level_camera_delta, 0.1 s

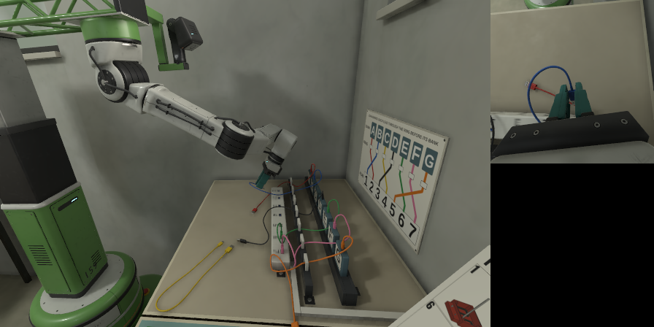R 35 448 899, -54 84 -3, -6 0 100, 15. Base. Camera 514, -2 36 93, 100 6 0

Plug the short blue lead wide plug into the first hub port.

R523516500501518506497 B500500500
